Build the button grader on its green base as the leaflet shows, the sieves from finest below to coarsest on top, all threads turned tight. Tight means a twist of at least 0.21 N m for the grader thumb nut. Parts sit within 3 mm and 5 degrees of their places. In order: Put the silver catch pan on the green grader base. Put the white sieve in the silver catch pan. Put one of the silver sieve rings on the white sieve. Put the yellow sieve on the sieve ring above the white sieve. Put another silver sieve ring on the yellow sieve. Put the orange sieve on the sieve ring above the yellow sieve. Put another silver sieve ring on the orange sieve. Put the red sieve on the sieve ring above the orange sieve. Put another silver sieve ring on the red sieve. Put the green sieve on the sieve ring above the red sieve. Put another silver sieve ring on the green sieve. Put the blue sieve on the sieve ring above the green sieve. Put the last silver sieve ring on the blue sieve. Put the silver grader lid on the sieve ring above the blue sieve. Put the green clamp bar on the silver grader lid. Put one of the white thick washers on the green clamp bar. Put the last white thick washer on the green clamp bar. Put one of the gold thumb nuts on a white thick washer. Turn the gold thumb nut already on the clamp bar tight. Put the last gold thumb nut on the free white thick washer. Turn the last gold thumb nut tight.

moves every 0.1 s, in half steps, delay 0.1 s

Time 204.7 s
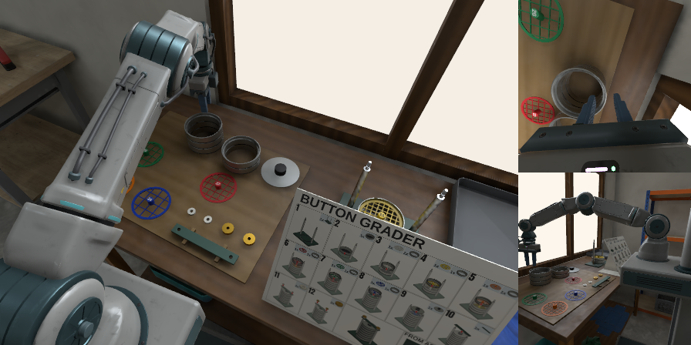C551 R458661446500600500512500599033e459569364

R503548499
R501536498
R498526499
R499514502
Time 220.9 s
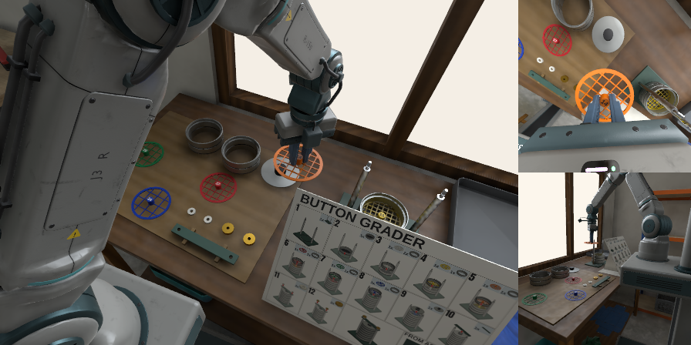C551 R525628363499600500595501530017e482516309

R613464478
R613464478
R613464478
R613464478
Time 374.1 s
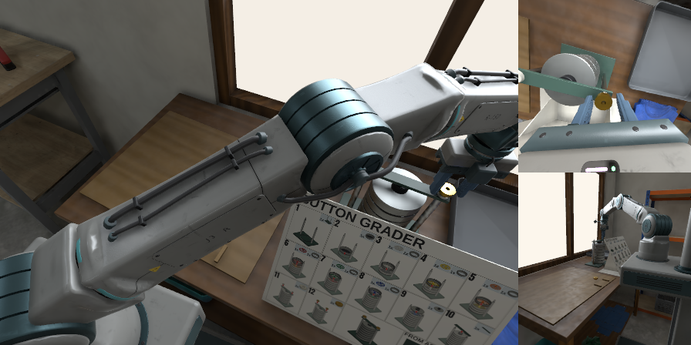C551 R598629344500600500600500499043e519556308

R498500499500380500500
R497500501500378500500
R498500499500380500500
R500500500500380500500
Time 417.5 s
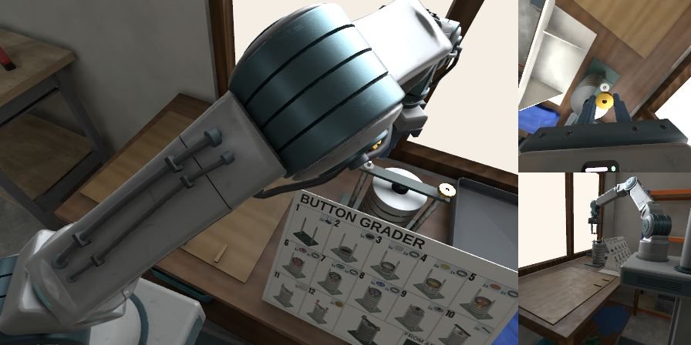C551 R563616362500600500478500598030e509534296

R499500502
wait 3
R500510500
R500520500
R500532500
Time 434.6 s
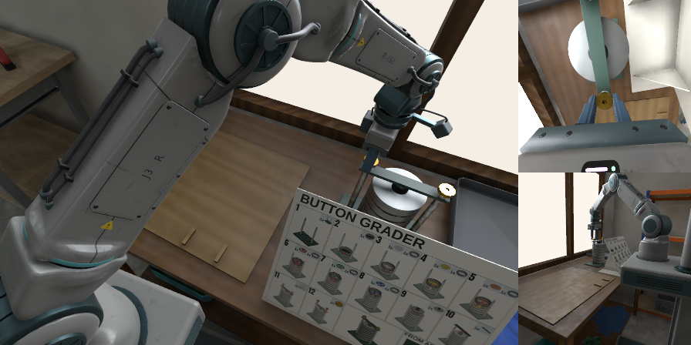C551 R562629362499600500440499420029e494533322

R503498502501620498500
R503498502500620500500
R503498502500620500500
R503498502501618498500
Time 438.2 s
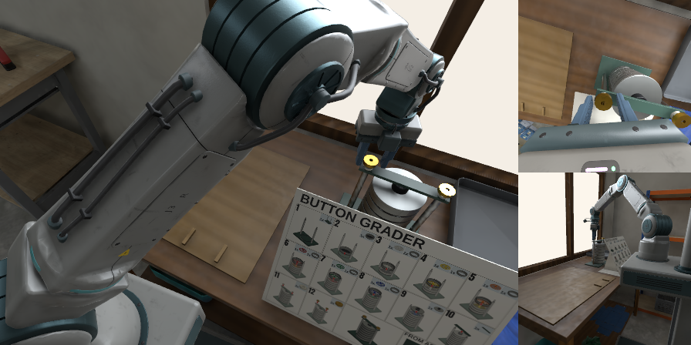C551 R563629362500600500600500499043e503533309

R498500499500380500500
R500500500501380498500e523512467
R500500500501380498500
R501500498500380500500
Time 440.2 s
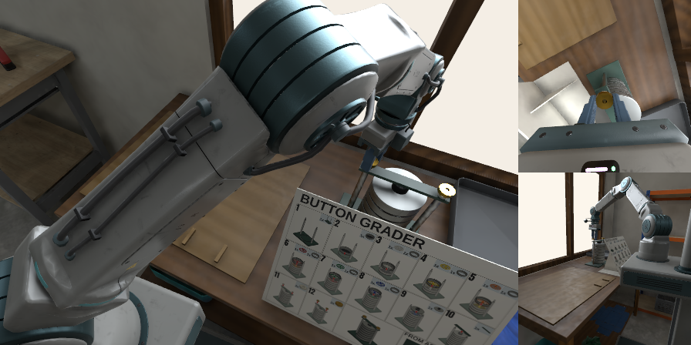C551 R562629362500600500580500560029e507535303

R502500504500620500500
R502500504500620500500
R502500504500622500500
R504500505500620500500
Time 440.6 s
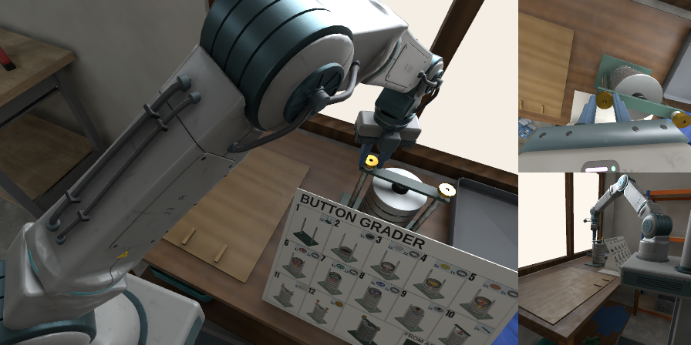C551 R562629361500600500598500480029e504533308

R504500505500620500500
R504500505501620498500
R504500505501620498500
R507500504501620498500
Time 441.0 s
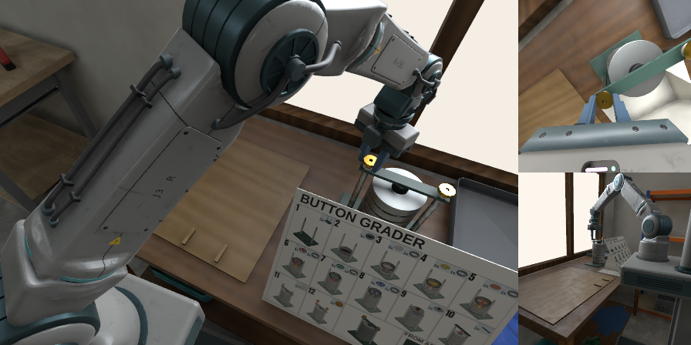C551 R562629362500600500550500413029e499532314

R507500504501622498500
R505500503501622498500
R506500501501620498500e485504524
R506500501500620500500
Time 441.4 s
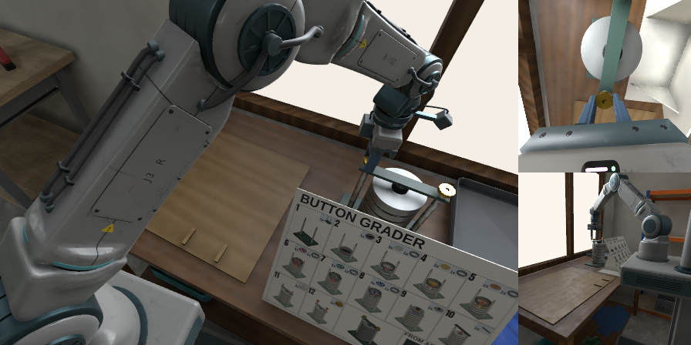C551 R562629362499600500468500405029e495532320

R506500501500620500500
R504500500498620499500
R504500500498620499500
R503500499498620499500
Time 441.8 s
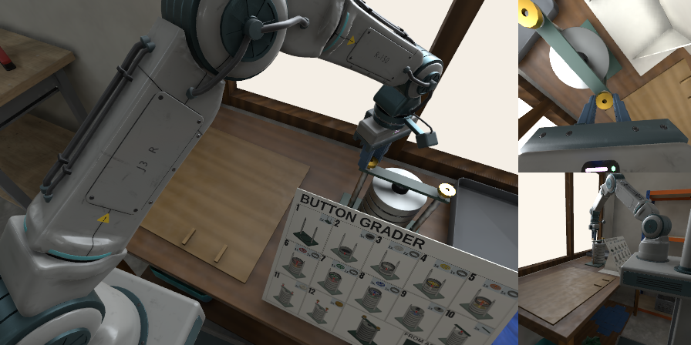C551 R562629362499600500408499461029e492534325

R503500499500620500500
R503500499500608500500
R501500498500586500500
R500500500500556500500
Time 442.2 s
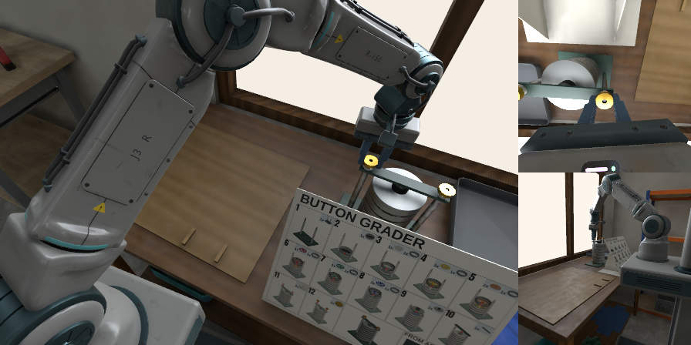C551 R562629362500600500407499538029e488536331

R500498500498526499500
hold
hold
hold
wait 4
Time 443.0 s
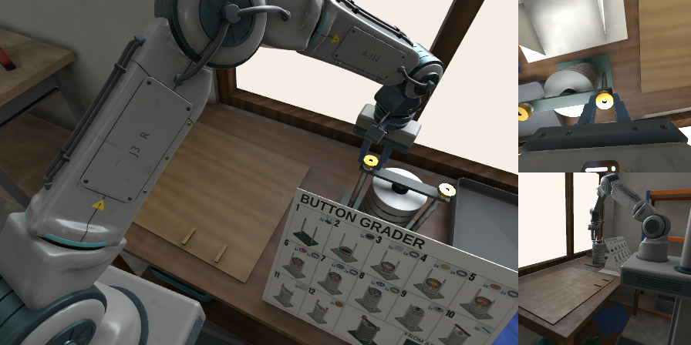C551 R562629362500600500416500554029e487537333

R500496500500500500514
hold
hold
R498502499
R498502499498486499500
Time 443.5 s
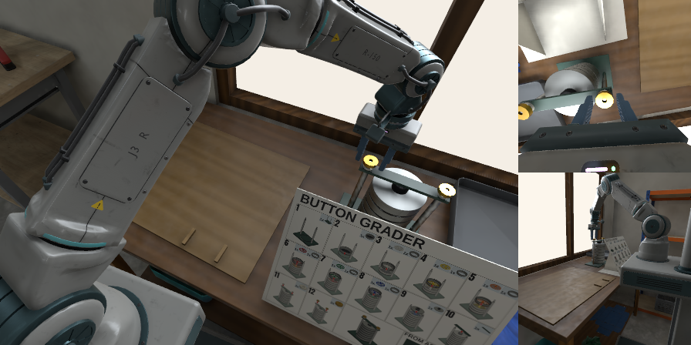C551 R562628362500600500416499554043e487536333

R500500500500464500500
R500500500500434500500
R501500498500406500500
R501500498500386500500
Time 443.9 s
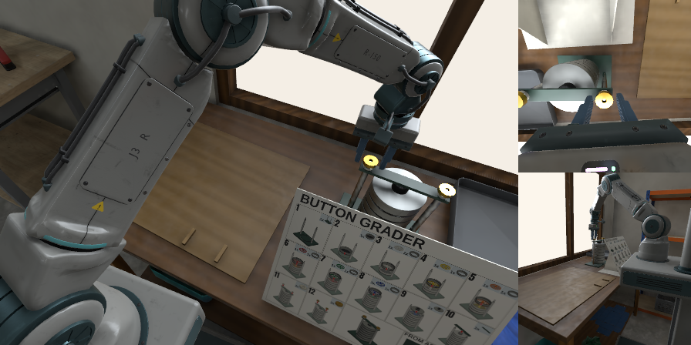C551 R562629362500600500405500532043e488536331

R500500500500380500500
R500500500500378500500e521488466
R500500500500378500500
R501500498500378500500
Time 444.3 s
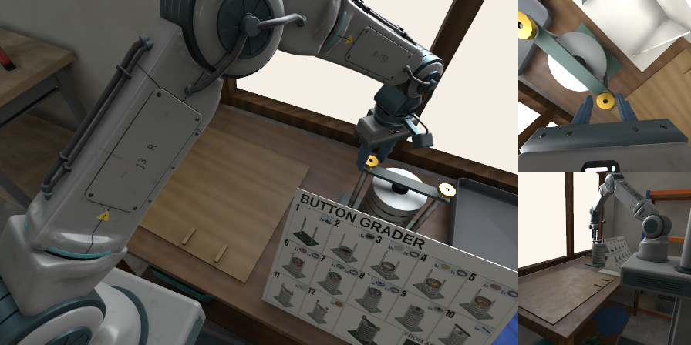C551 R562629362500600500412500453043e492534326

R501500498500378500500
R498500499500378500500
R498498499500378500500
R500500500500378500500
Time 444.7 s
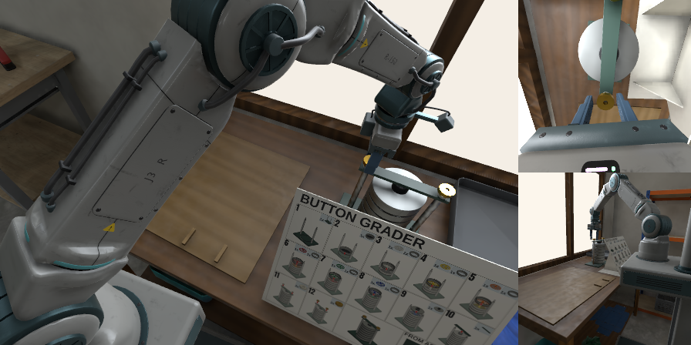C551 R562629362500600500479500402043e496532320

R501500498500378500500
R501500498500380500500
R501500498500380500500
R500500500500378500500
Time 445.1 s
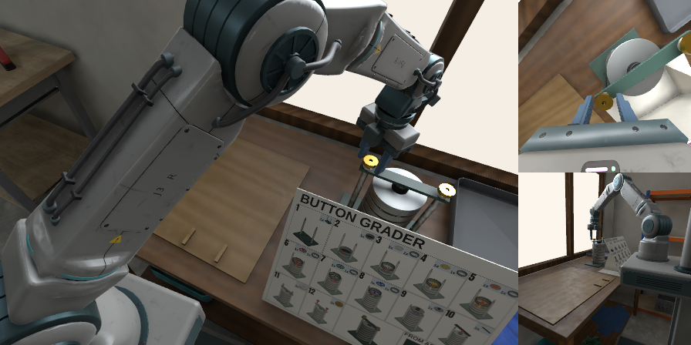C551 R562629362500600500560500420043e500532314

R500500500500378500500
R500500500501378498500e523506467
R500500500501378498500
R499500497500378500500
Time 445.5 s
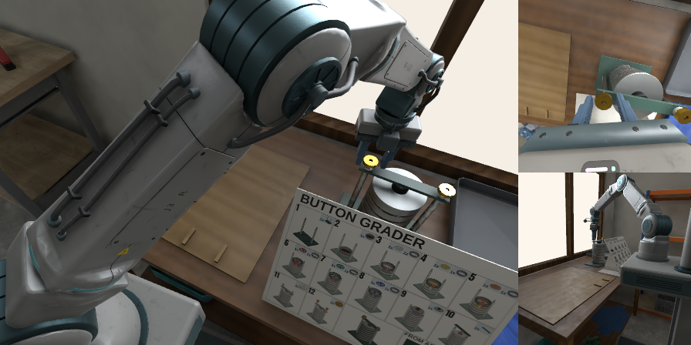C551 R563629362500600500600500493043e504533308

R498500499500378500500
R500502500500392500500
R500500500500414500500
R500500500500444500485
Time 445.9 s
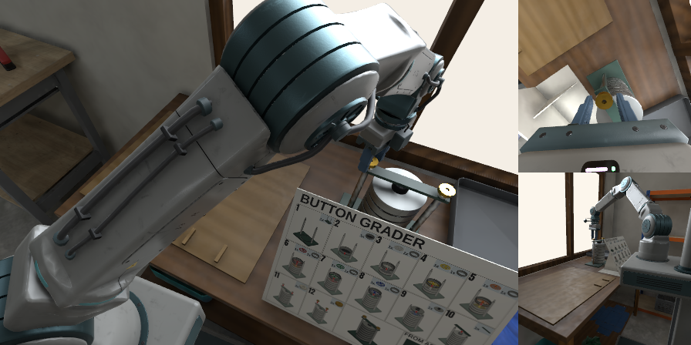C551 R563629362500600500573500569043e508535303

R500500500500474500500
hold
hold
R500500500500514500495
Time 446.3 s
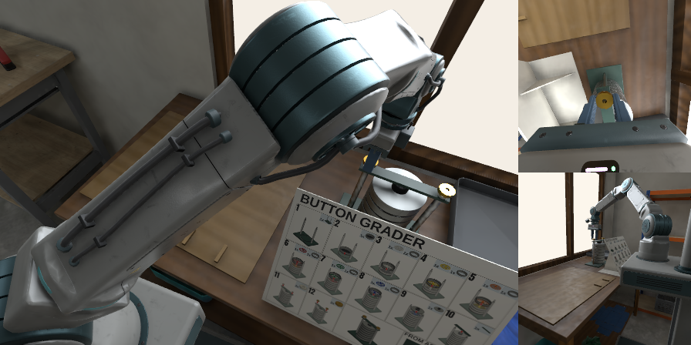C551 R563629362500600500553500585029e509536301

R499500502500536500500
R499500502500568500490
R499500502500598500490
R501500503500618500490
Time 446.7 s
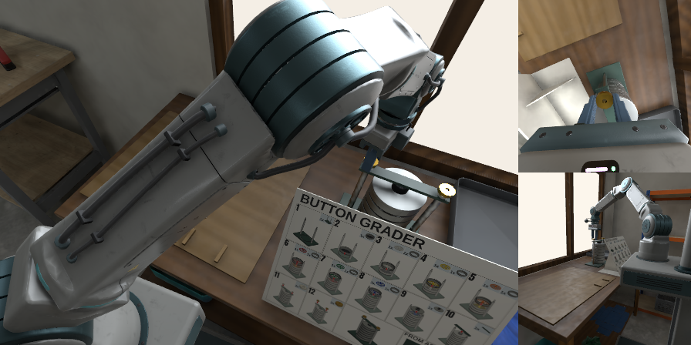C551 R562629362500600500572500570029e508535303

R501500503500624500500
R502500504500626500500
R502500504500626500500e482496524
R502500504500626500500
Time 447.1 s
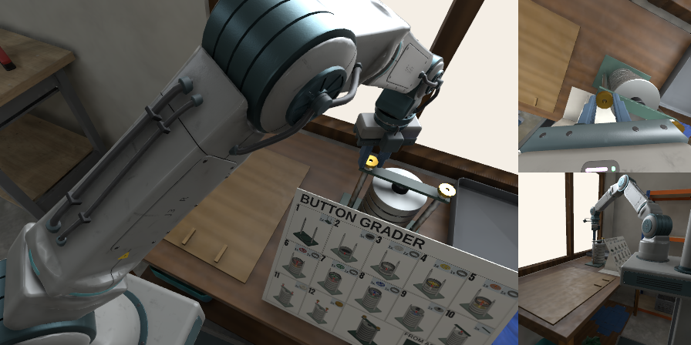C551 R562629361500600500600500493029e503533308

R504500505500624500500
R504500505500624500500
R505500503500626500500
R505500503501626498500
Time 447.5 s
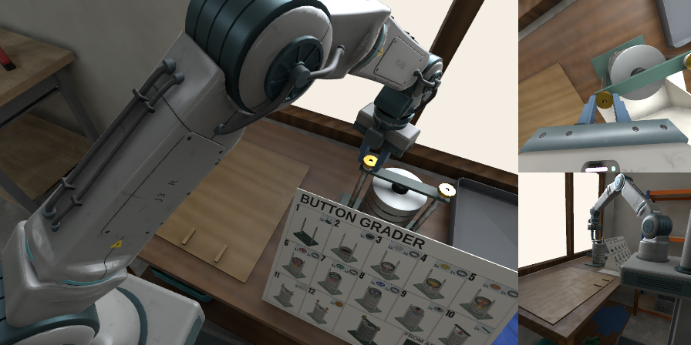C551 R562629362499600500559500419029e500532314

R505500503501626498500
R505500503499624497500
R505500503498624499500
R506500501500626500500
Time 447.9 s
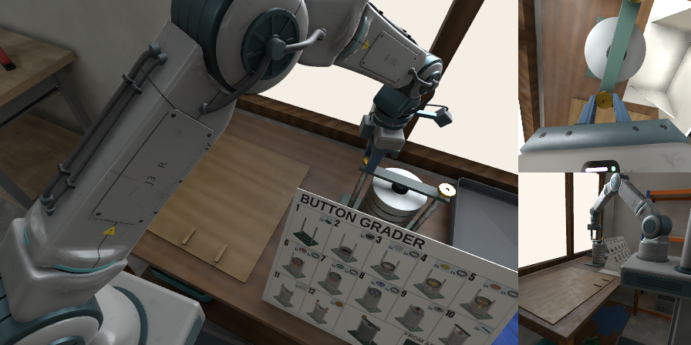C551 R562629362499600500476500403029e495532320

R504500500500626500500
R504500500500612500500
R504500500498588499500
R503498499498558499500
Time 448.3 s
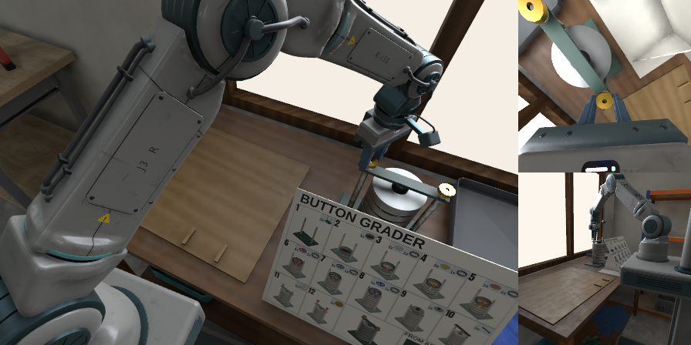C551 R562629362499600500412499453029e491534326

R503498499498528499500
hold
hold
R503498499501522498500
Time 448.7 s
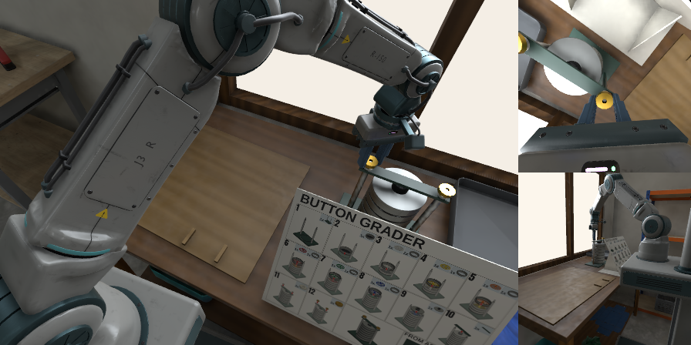C551 R562629362499600500402499478029e490534328

R503498499501544498500
R503498499500556500500e495502508
R501498498500552500500
R500498500500534500500
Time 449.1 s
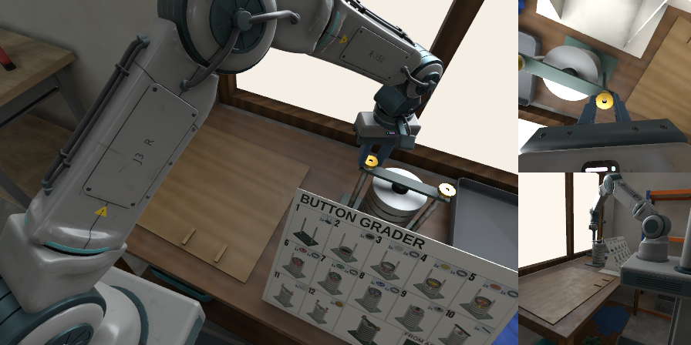C551 R562629362499600500400499502029e489535329

hold
R500498500
hold
hold
R500498500500500500514
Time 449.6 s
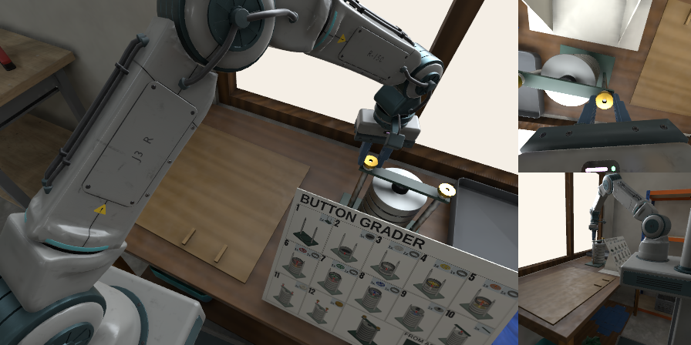C551 R562629362499600500401499517029e489535330

hold
hold
hold
R500502500500488500500
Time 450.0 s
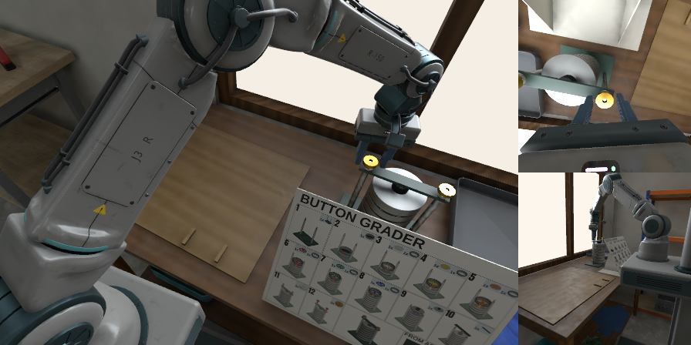C551 R562629362500600500402499517043e489535330

R500500500500468500500
R501500498500440500500
R501500498500412500500
R500500500500394500500
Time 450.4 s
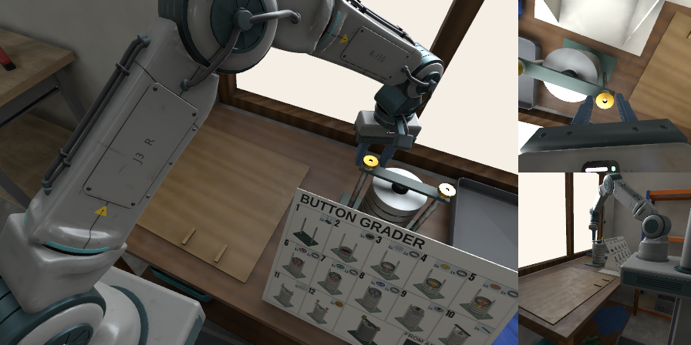C551 R562629362499600500400499496043e490535329

R500498500500390500500
R500500500500388500500
R498500499500388500500
R498500499500388500500
